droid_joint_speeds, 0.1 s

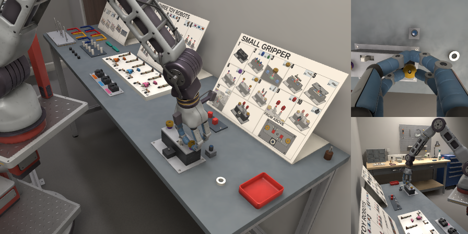R joints -12 34 109 18 31 25, 807 158 80, 9 19 -98, 88 -47 -1, 0, tips 19 -3 145, 18 5 146, -18 16 145, -18 -16 145. Torso joints 439. Camera 1030 -471 619, -34 75 -56, 91 41 0

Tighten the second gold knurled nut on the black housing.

[0.00, -0.03, 0.08, 0.05, -0.17, 0.42, 1.00, 0.000, 0.000, 0.000, 0.000, 0.000, 0.000, 0.000, 0.000, 0.000, 0.000, 0.000, 0.000, 0.000]
